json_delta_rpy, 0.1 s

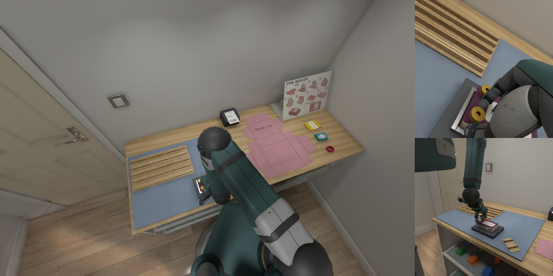R 231 346 70, -16 17 -97, 74 67 0, 13, tips 15 27 124, 15 66 125, 7 44 74. Base. Head 26 57. Camera 3 204 1023, 48 24 -84, 44 -90 0

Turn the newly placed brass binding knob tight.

{"arm": {"position": {"x": -0.1, "y": 1.2, "z": 0.0}, "rotation": {"roll": -3.1, "pitch": -4.1, "yaw": 7.1}, "grip": 0.14}}
